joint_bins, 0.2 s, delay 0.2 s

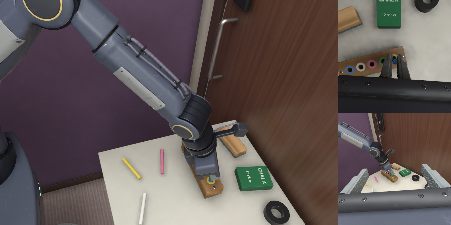R joints 51 0 -1 115 67 86 50, 382 -319 1144, 66 74 -15, 75 -67 1, 110. L joints -28 57 -5 81 -31 31 28, 588 -36 875, 36 -12 -93, -33 -94 0, 9. Torso joints 506. Camera 318 -329 1490, 28 62 -74, 94 -34 7

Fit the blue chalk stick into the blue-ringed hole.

128 128 128 128 128 128 128 255 127 123 130 127 129 134 126 13 128
